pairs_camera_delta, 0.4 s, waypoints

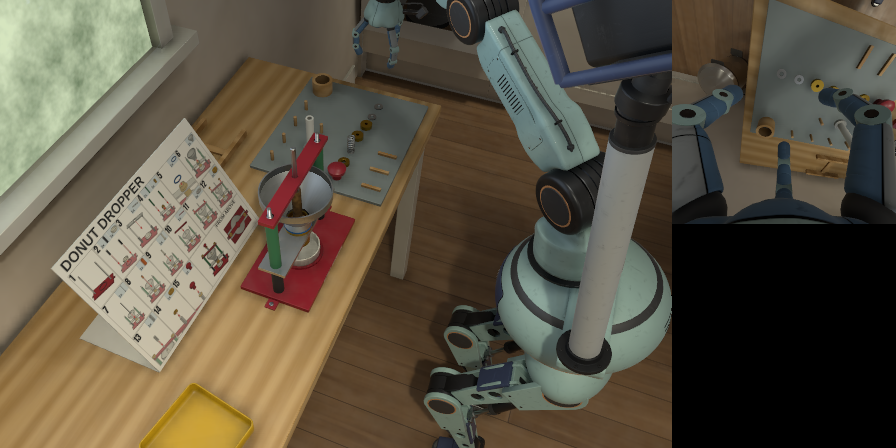R 113 -433 1582, -1 64 77, -60 61 -52, 94, tips 0 -59 147, 45 26 147, -47 27 147. Base. Camera 1120, 0 -64 -77

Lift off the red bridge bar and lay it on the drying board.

position x=-15 y=-30 z=-92 rotation rx=-0.8 ry=+8.6 rz=+10.4 grip=-20 thumb thumb_x=+0 thumb_y=+13 thumb_z=+0 index index_x=-7 index_y=-4 index_z=+0 middle middle_x=+9 middle_y=-5 middle_z=+0 | base forward=+0 left=+0 turn_left=+0.0
